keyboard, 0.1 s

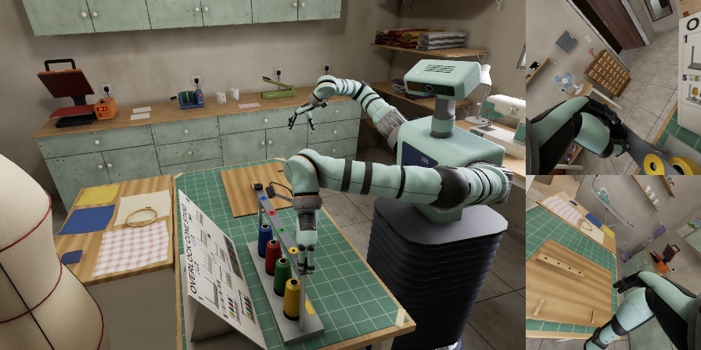R 151 466 1268, 0 100 1, -97 0 24, 81, tips 13 -10 103, 18 89 104, 3 90 105. L 68 488 488, 0 100 1, -4 -1 100, 25, tips 13 -20 105, 20 -57 106, 5 -57 106. Base. Camera 1607, -2 48 88, 100 4 0

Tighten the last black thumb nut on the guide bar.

L> e2 x17 index 0 -2 -1 middle -1 -2 -1
